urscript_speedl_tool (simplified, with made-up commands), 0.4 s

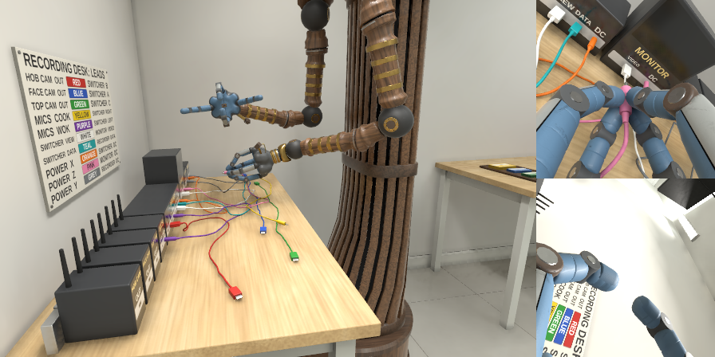R -175 23 1206, 1 -6 -100, -14 -99 6, 26, tips 0 -23 163, 146 0 158, 0 23 163, -145 0 159. L -162 299 1290, -95 30 -5, -30 -95 -1, 9, tips 0 15 179, 15 0 179, 0 -14 180, -14 0 179. Base. Camera 436, -1 25 97, 100 3 0

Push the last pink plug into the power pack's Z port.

right: speedl(in_tool([0.000, 0.006, 0.002, 0.00, 0.00, 0.00]), a=5)
right: rq_move(221)
right: set_thumb([0.000, 0.000, 0.000])
right: set_index([0.000, 0.000, 0.000])
right: set_middle([0.000, 0.000, 0.000])
right: set_ring([0.000, 0.000, 0.000])
left: speedl(in_tool([-0.045, -0.004, 0.112, 0.21, 0.33, 0.56]), a=5)
left: rq_move(255)
left: set_thumb([0.000, 0.000, 0.000])
left: set_index([0.000, 0.000, 0.000])
left: set_middle([0.000, 0.000, 0.000])
left: set_ring([0.000, 0.000, 0.000])
set_base([0.000, 0.000, 0.000])
